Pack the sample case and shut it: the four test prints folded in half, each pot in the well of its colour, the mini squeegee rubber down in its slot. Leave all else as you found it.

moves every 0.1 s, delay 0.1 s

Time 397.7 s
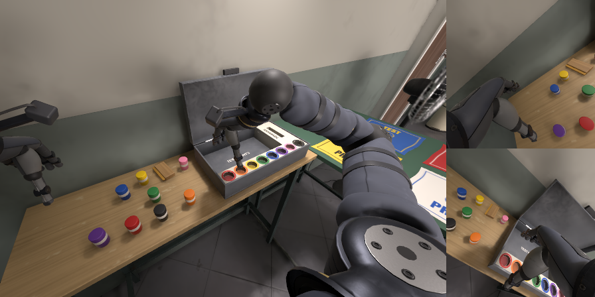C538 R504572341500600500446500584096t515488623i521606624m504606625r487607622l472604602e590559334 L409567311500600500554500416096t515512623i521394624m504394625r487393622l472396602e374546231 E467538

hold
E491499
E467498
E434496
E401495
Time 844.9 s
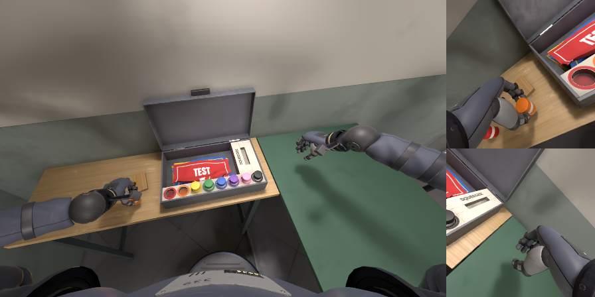C552 R581631348500600500464500593020t515529624i521565625m504564625r487565621l472566609e636565261 L417647312499600500523500403027t515477624i524433626m507435625r490458557l479459552e364559247 E500552

L525472504500504500500t501491498i499506498m499504499r500499499l500499499
L535476505500506500500t501490498
L541480505500507500500t501488498i498507498e507514529
L547487506500507500500m500504498
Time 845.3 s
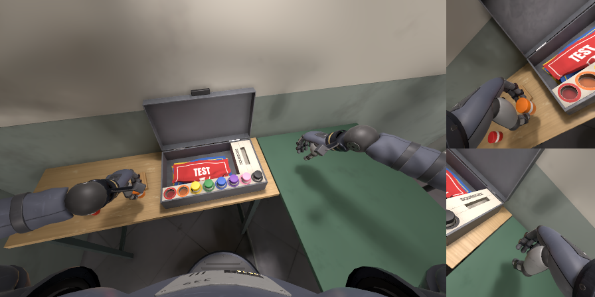C552 R581631348500600500464500593020t515529624i521565625m504564625r487565621l472566609e636565262 L429635313499600500516500401027t515477624i524434626m506436625r490457556l478458551e365563254 E500552

L551493506500508500500
L553499506500508499500
L551503506500508499500t500492499i500505499m500502500
L540510505
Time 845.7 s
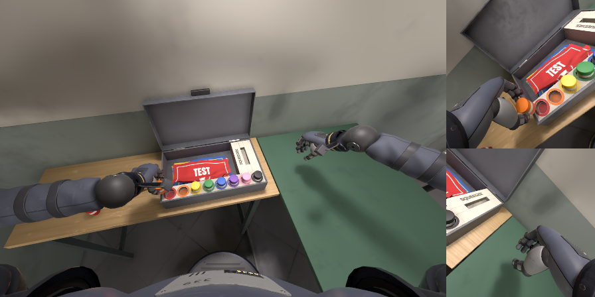C552 R581631348500600500464500593020t515529624i521565625m504564625r487565621l472566609e636565261 L451633316500600500504500400027t515476625i523434626m506436624r490457556l478458551e375576273 E500552

L528514504t500492498
L517512503500500500500t501492498m500503499e516513516
L510508502
L505504501
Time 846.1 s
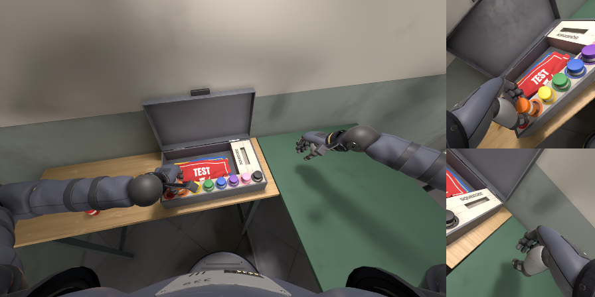C552 R581631348500600500464500593020t515529624i521565625m504564625r487565621l472566609e635565261 L461637317500600500502500400027t514476624i524433626m506435625r490457556l478458551e382582280 E500552

hold
hold
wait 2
L500501500
L499503500
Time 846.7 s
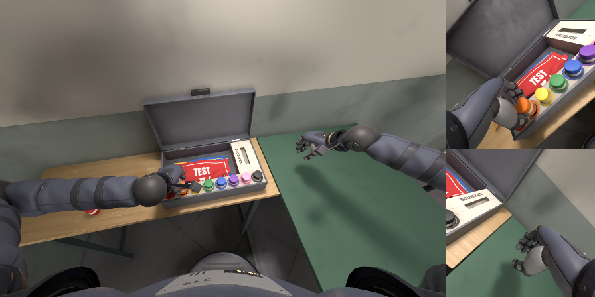C552 R581631348500600500464500593020t515529624i521565625m504564625r487565621l472566609e636565261 L463638318500600500502500400027t514476624i524433626m506435625r490457556l478458551e383583281 E500552

L499505500
L500506500
L500507500
L500509500
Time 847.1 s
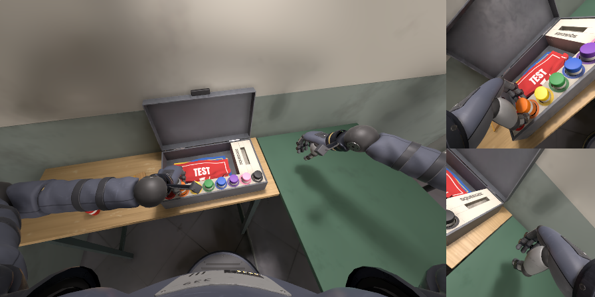C552 R581631348500600500464500593020t515529624i521565625m504564625r487565621l472566609e636565261 L463640318500600500502500400027t514477624i524433626m506435625r490457556l478458551e383583280 E500552

L500508500
L500507499
L500505499
L500504500
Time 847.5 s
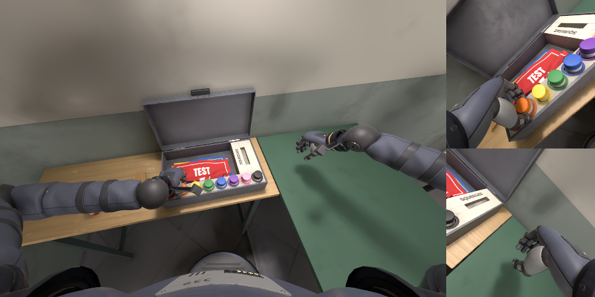C552 R581631348500600500464500593020t515529624i521565625m504564625r487565621l472566609e636565261 L463644318500600500502500400027t514477624i524433626m506435625r490457556l478458551e383585280 E500552

hold
hold
hold
Lt501496499i499503499m500502499
Lt500501500i500501500m500501500
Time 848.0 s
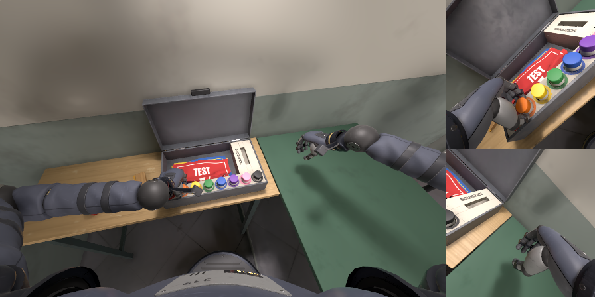C552 R581631348500600500464500593020t515529624i521565625m504564625r487565621l472566609e636565261 L463645318500600500502500400027t514477624i524433626m506435625r490457556l478458551e383585280 E500552

Lt500501500i500498500m500498500
Lt500502500i500497500m500496500
Lt500503500i500496500m500495500
Lt500507500i500491500m500490500r500501502l500501501
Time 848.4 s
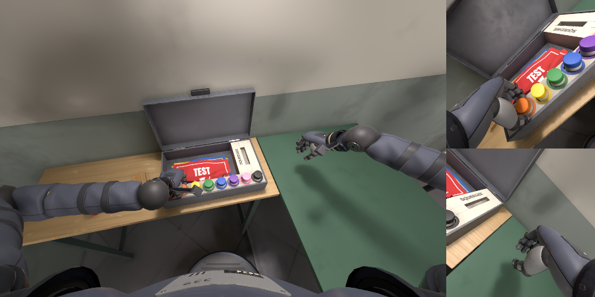C552 R581631348500600500464500593020t515529624i521565625m504564625r487565621l472566609e636565261 L463645318500600500502500400032t514479624i524431626m506433625r490457556l478458551e383585280 E500552

Lt501507500i500490500m500489500r500501504l500500503
Lt501505500m500491500l501502505
Lr500501506l500501503
Lr500501505l501502504
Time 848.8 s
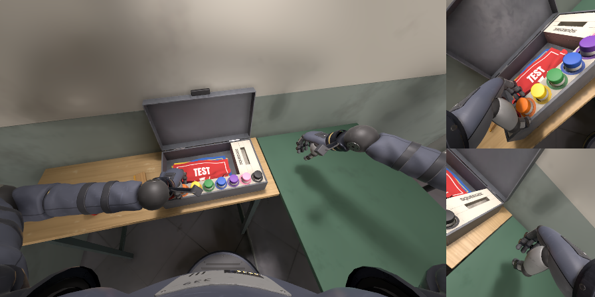C552 R581631348500600500464500593020t515529624i521565625m504564625r487565621l472566609e636565261 L463645318500600500502500400049t515486624i524421626m506421625r490458560l478460555e383585280 E500552

Lr500501505
Lr500500502l501501503
Lr500500502
Lr500500501
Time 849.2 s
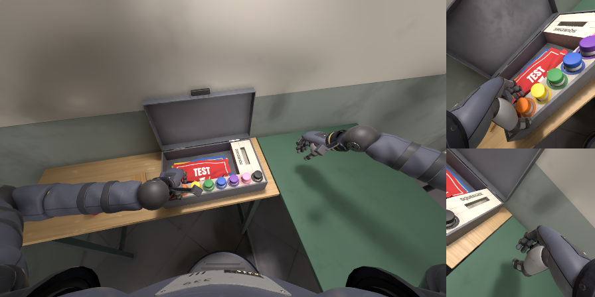C552 R581631348500600500464500593020t515529624i521565625m504564625r487565621l472566609e636565261 L463645318500600500502500400051t515486624i524421626m506421625r490460566l479461559e383585280 E500552

Ll500500501
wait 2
L499496500t500501500i500498500m500498500
L499490499
L499484499
L496482499t500501500
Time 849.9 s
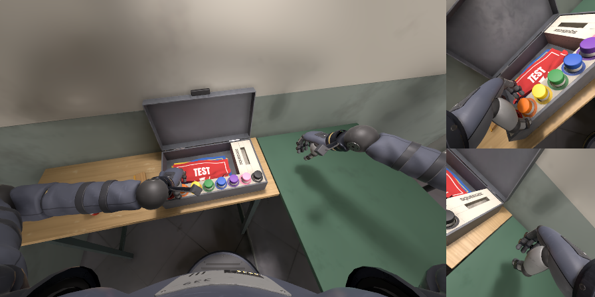C552 R581631348500600500464500593020t515529624i521565625m504564625r487565621l472566609e636565261 L462642317500600500502500400053t515487624i524419626m506419625r490460566l479461560e383584280 E500552

L487483498
L478486497e481479485
L471492495500498500500e479477479
L467496494500495500500
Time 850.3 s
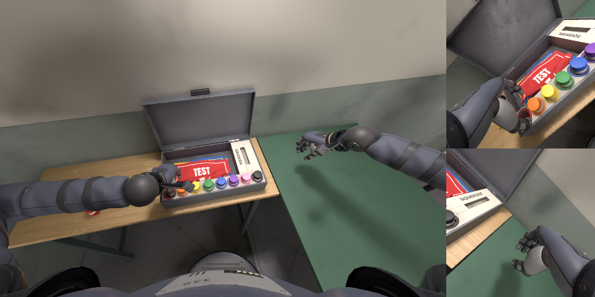C552 R581631348500600500464500593020t515529624i521565625m504564625r487565621l472566609e635565261 L456635317500600500502500400054t515487624i524419626m506419625r490460566l479461560e376576274 E500552

L465498494500494500500
L465499494500495500500
L463500493500495500500
L461501493500495500500
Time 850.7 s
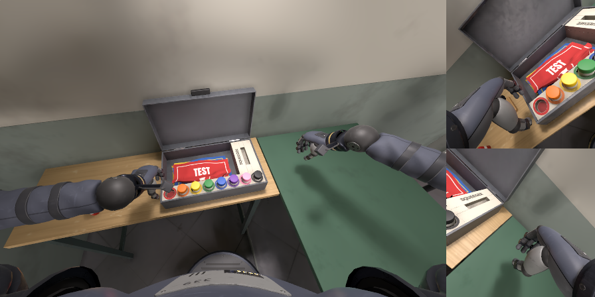C552 R581631348500600500464500593020t515529624i521565625m504564625r487565621l472566609e636565261 L441635314500600500510500400054t515487624i524419626m506419625r490460566l479461560e367567260 E500552

L460501493500496500500
L459501493500496500500
L457501493500495500500
L456501493500494500500
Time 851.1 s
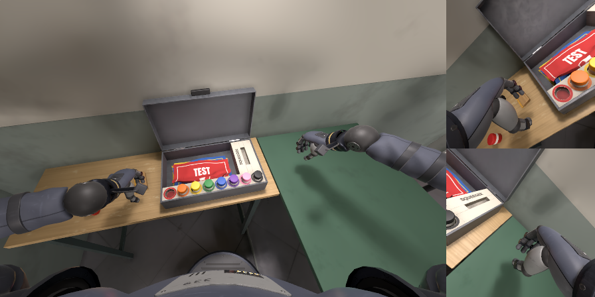C552 R581631348500600500464500593020t515529624i521565625m504564625r487565621l472566609e636565261 L426635311500600500516500401054t515487624i524419626m506419625r490460566l479461560e364558248 E500552

L455502492500494500500
L453505492500494500500
L452508492500494500500
L453511492500495500500
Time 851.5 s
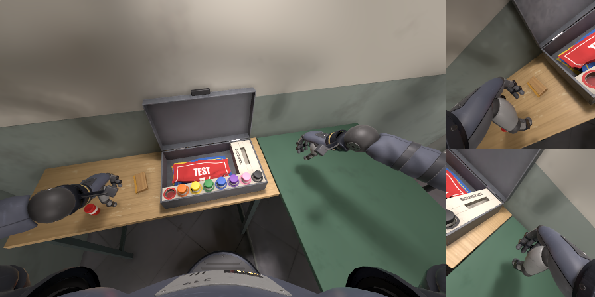C552 R581631348500600500464500593020t515529624i521565625m504564625r487565621l472566609e636565261 L406636308500600500524500403054t515488624i524419626m506419625r490460566l479461560e363547234 E500552

L454515492500495501500e502491486
L456518493500495501500e501497490
L462517494500496500500
L469515494500497500500
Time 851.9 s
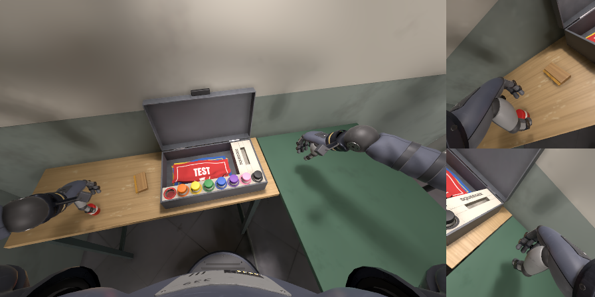C552 R581631348500600500464500593020t515529624i521565625m504564625r487565621l472566609e636565261 L384644305500600500532500405054t515488624i524419626m506419625r490460566l479461560e364542227 E500552

L478511496500497500500
L485507497
L493503499
hold
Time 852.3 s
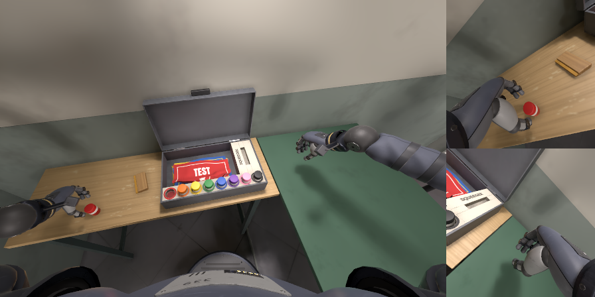C552 R581632348500600500464500593020t515529624i521565625m504564625r487565621l472566609e636565261 L375648303500600500535500406054t515488624i524419626m506419625r490460566l479461560e364542227 E500552

L500500500
hold
L500501500
L500503500
L500506500
L500511500
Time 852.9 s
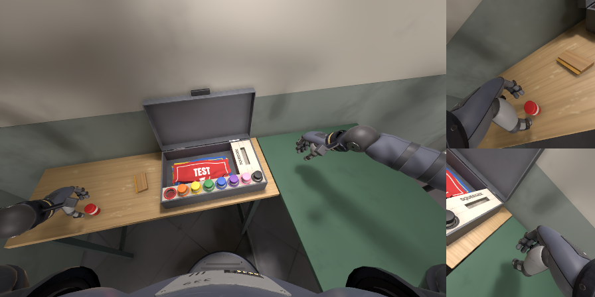C552 R581631348500600500464500593020t515529624i521565625m504564625r487565621l472566609e636565261 L375649303500600500535500406054t515488624i524419626m506419625r490460566l479461560e364543228 E500552

L500514500
L501515501
L501514500
L500512500
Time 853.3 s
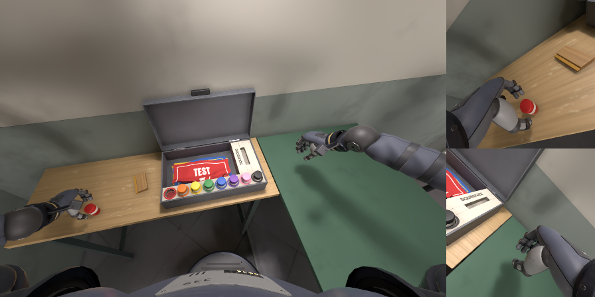C552 R581631348500600500464500593020t515529624i521565625m504564625r487565621l472566609e636565261 L375654303500600500535500406054t515488624i524419626m506419625r490460566l479461560e363546230 E500552

L500508500
L500504500
hold
hold
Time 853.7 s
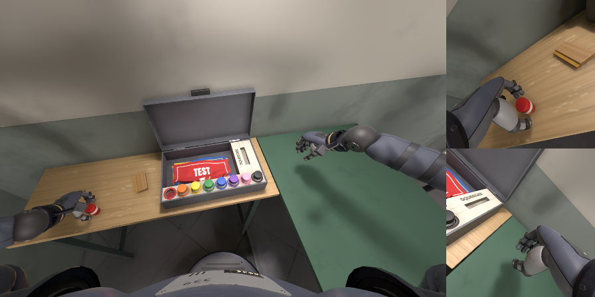C552 R581631348500600500464500593020t515529624i521565625m504564625r487565621l472566609e636565261 L375658303500600500535500406054t515488624i524419626m506419625r490460566l479461560e363548233 E500552

hold
Lt500495500i499505500m500505500
hold
Lt500495500i500506500m500505500
Lt500496500i500506500m500505500
Lt500496500i500506500m500505500
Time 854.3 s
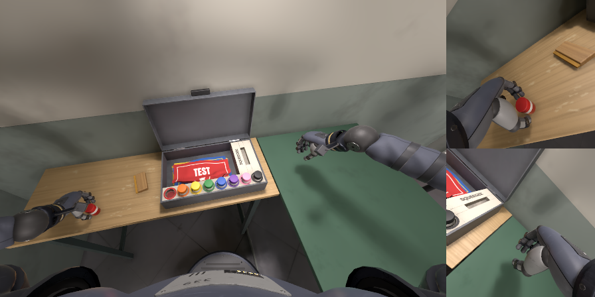C552 R581631348500600500464500593020t515529624i521565625m504564625r487565621l472566609e636565261 L375658303500600500535500406045t515483624i523424626m506424625r490460566l479461560e363548233 E500552

Lt500496500i500506500m500505500
Lt500496500i500506500m500505500
Lt500496500i500506500m500505500
Lt500496500i500507500m500505500
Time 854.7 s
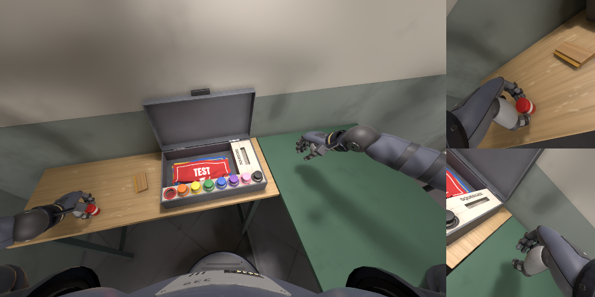C552 R581631348500600500464500593020t515529624i521565625m504564625r487565621l472566609e636565261 L375658303500600500535500406032t515478625i524432626m506430625r490460566l479461560e363548233 E500552

Lt500500499i500501499m500505500
Lm500505500
Lm500505500
Lt500497500i500503500m500500499
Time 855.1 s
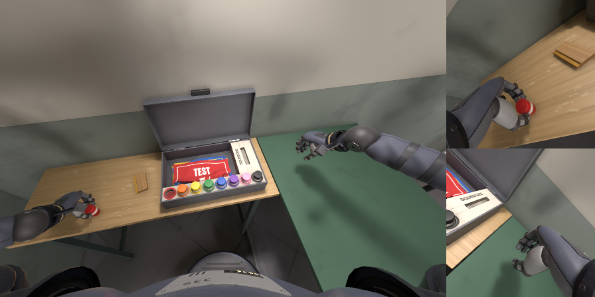C552 R581631348500600500464500593020t515529624i521565625m504564625r487565621l472566609e636565261 L375658303500600500535500406030t515479624i524433625m506436626r490460566l479461560e363548233 E500552

Lt500491500i500505500m500501499r500500498l500499499
Lt500491499r500500497l501500497
Lt501491499i499504499m500503499
Lr500500497l501499497
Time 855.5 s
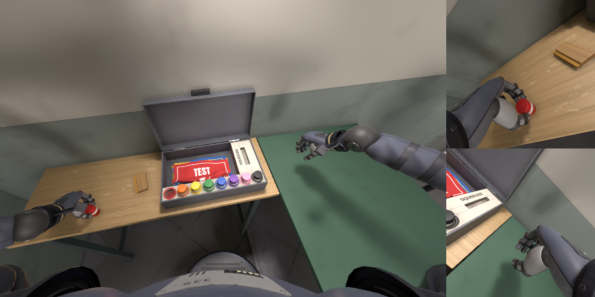C552 R581631348500600500464500593020t515529624i521565625m504564625r487565621l472566609e636565261 L375658303500600500535500406028t514478624i524434626m506435625r490460564l479461558e363548233 E500552

Li499505499r500500497l501500497
hold
Lr500500497l500500498
Li499505498l500500498
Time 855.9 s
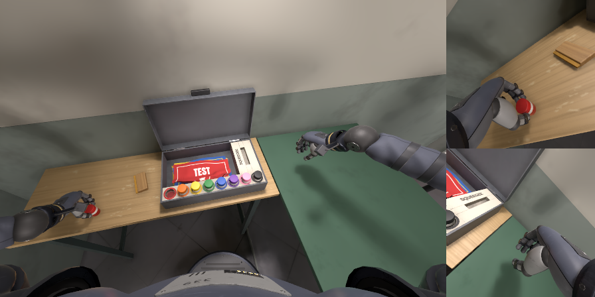C552 R581631348500600500464500593020t515529624i521565625m504564625r487565621l472566609e636565261 L375658303500600500535500406028t515478625i524434626m506436625r490460561l479461555e363548233 E500552

L500498500r500499497
L500494500l500499498
L501487500
L501481500r499499498
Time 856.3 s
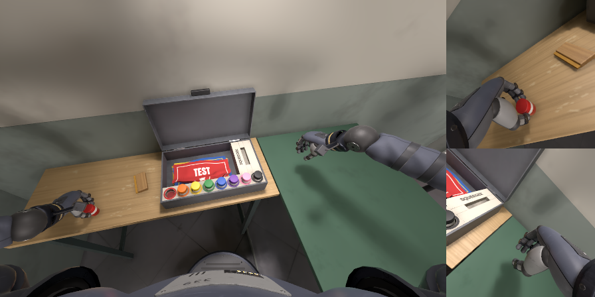C552 R581631348500600500464500593020t515529624i521565625m504564625r487565621l472566609e636565261 L375655303500600500535500406028t515478625i524434625m506436625r490459558l479460552e363546231 E500552

L502476500
L506473500t501491498l500499499
L513473502
L522477504500503500500r500498499
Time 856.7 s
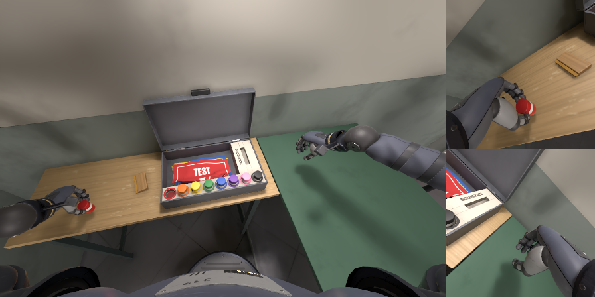C552 R581631348500600500464500593020t515529624i521565625m504564625r487565621l472566609e636565262 L378644303500600500535500406028t515477624i524434625m506436625r490458556l478459551e364541226 E500552

L530482506500505500500t501490498i499506499m500504499
L534485507500505500500t501489498i499507499
L538486507500505500500
L541487507500505500500i499507498m500504498
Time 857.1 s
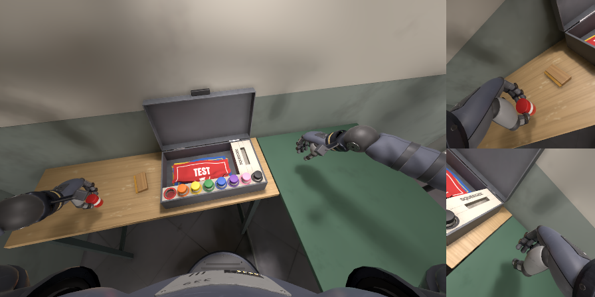C552 R581631348500600500464500593020t515529624i521565625m504564625r487565621l472566609e636565261 L390638306500600500529500404027t515477624i524434626m506436625r490457556l478459551e364540226 E500552

L544488508500505500500
L546490508500506500500
L548494508500508499500
L550496508500509499500
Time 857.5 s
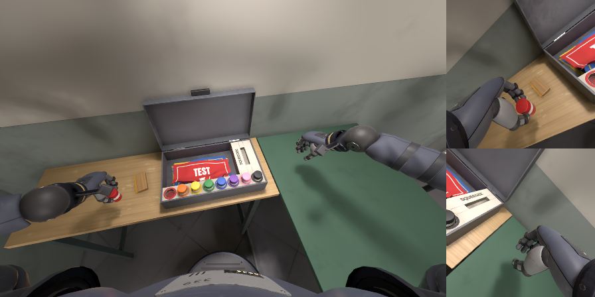C552 R581631348500600500464500593020t515529624i521565625m504564625r487565621l472566609e636565262 L412633309500600500519500402027t515477624i524435625m506436625r490457556l478459551e363548236 E500552

L551497508500509500500
L550498508500509500500
L550500508500508500500
L551503508500507500500e515535548
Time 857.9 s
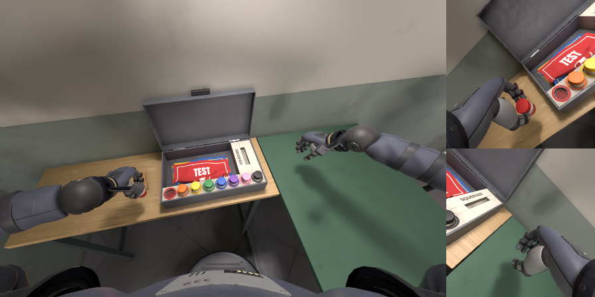C552 R581631348500600500464500593020t515529624i521565625m504564625r487565621l472566609e636565261 L431632312500600500508500400027t515477624i524435625m506436625r490457556l478459551e364558248 E500552

L545508507500505500500
L533512506500503500500
L521513503
L512510502
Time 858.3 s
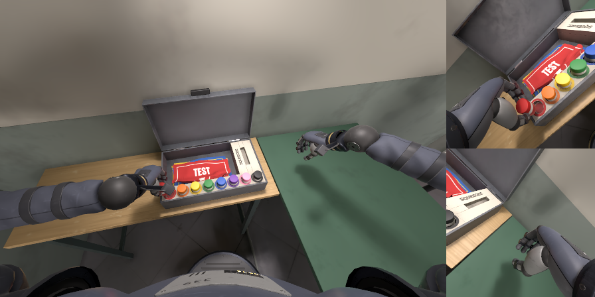C552 R581631348500600500464500593020t515529624i521565625m504564625r487565621l472566609e635565261 L448636315500600500501500400027t515477624i524435625m506436625r490457556l478459551e371572265 E500552

L507506501
hold
hold
hold
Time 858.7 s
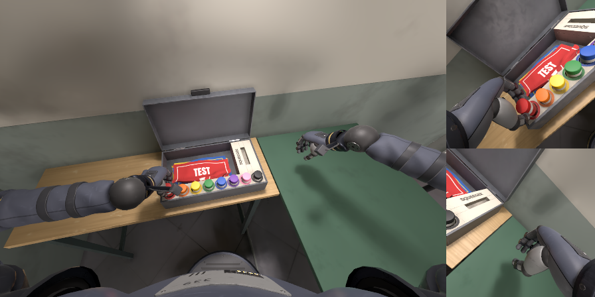C552 R581631348500600500464500593020t515529624i521565625m504564625r487565621l472566609e636565261 L451638316500600500501500400027t515477624i524435625m506436625r490457556l478459551e374576269 E500552

hold
L500501499
L500503499
L500505500
L500506500
L500508500
